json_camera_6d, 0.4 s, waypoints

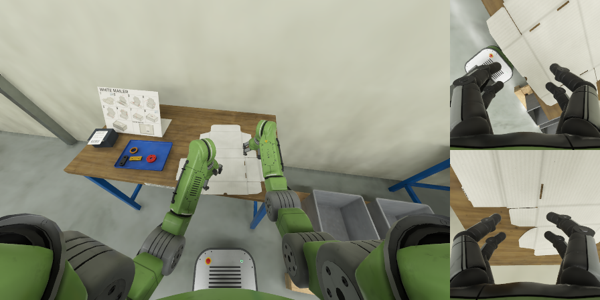R 165 8 878, -5 37 93, -100 -2 -5, 73, tips 18 -46 147, 18 43 147, -18 43 147, -18 -44 147. L -70 132 723, 3 52 86, 58 -71 41, 78, tips 18 48 147, 18 -47 147, -18 -47 147, -18 47 147. Base. Head 0 52. Camera 788, 0 -61 -79
{"right": {"position": [0.165, 0.008, 0.878], "rotation": [-0.001, 0.928, -0.372, -0.999, -0.019, -0.046], "gripper": 0.073, "thumb": [0.018, -0.046, 0.147], "index": [0.018, 0.043, 0.147], "middle": [-0.018, 0.043, 0.147], "ring": [-0.018, -0.044, 0.147]}, "left": {"position": [-0.070, 0.132, 0.723], "rotation": [-0.814, -0.484, 0.321, 0.580, -0.706, 0.407], "gripper": 0.078, "thumb": [0.018, 0.048, 0.147], "index": [0.018, -0.047, 0.147], "middle": [-0.018, -0.047, 0.147], "ring": [-0.018, 0.047, 0.147]}, "base": [0.000, 0.000, 0.000], "head": [0.000, 0.907]}

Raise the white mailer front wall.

{"right": {"position": [0.132, -0.043, 0.951], "rotation": [-0.007, 0.962, -0.273, -0.998, -0.026, -0.065], "gripper": 0.079, "thumb": [0.018, -0.048, 0.146], "index": [0.018, 0.047, 0.146], "middle": [-0.018, 0.047, 0.146], "ring": [-0.018, -0.048, 0.146]}, "left": {"position": [-0.076, 0.104, 0.757], "rotation": [-0.949, -0.262, 0.177, 0.314, -0.840, 0.442], "gripper": 0.079, "thumb": [0.018, 0.048, 0.147], "index": [0.018, -0.048, 0.146], "middle": [-0.018, -0.048, 0.146], "ring": [-0.018, 0.048, 0.146]}, "base": [0.000, 0.000, 0.000], "head": [-0.001, 0.907]}
